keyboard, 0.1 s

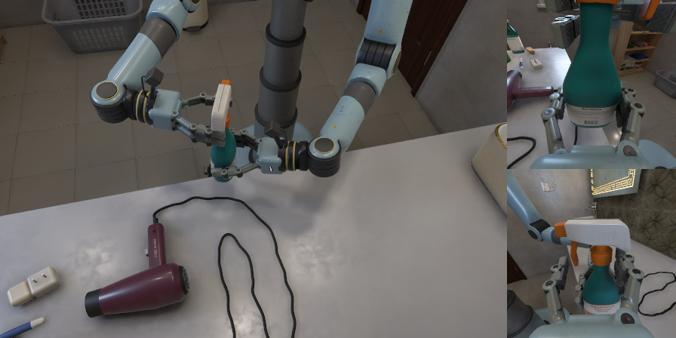R -36 558 492, 99 7 -11, -12 4 -99, 76. L -56 659 479, -97 19 14, 14 -1 99, 79. Camera 797, 3 83 56, 100 -3 0

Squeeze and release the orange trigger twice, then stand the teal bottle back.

R> s1 x32 L> x3
